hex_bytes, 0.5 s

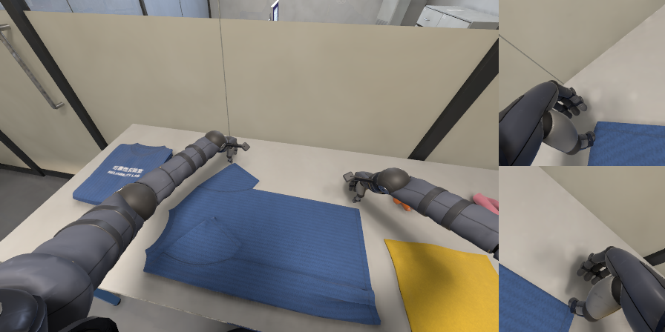R 386 598 452, 0 100 0, 21 0 98, 38, tips 15 22 124, 21 75 125, 4 74 125, -12 74 122, -28 76 109. L -75 597 659, 3 99 13, -21 13 -97, 36, tips 15 -22 124, 21 -73 125, 4 -74 125, -13 -74 122, -27 -76 109. Base. Head 12 45. Camera 1458, 0 71 71, 100 0 0

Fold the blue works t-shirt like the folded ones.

8076858A37F97FF7E2B307FC81980F7F67D880B8007E17FD8007E68007FE7EC8008098DF8966C78037E4B2B8037BA7FE80081480080081D8008008148007FF82C800800800800800800
